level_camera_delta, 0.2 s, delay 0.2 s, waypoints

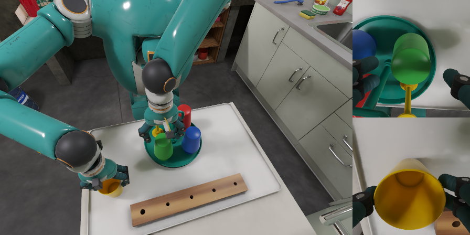R -180 553 155, 2 100 0, 96 -1 28, 65, tips 0 -44 146, 12 38 147, -12 38 147. L -23 469 278, 1 100 -1, -96 1 -28, 73, tips 0 46 146, 12 -45 147, -12 -45 146. Base. Camera 628, 3 80 60, 100 -4 0

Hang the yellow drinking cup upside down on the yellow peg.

R500500500500500500480t500503500i500495500m500497500 L500490501500500500501t500501500i500499500m500499500 B499500500
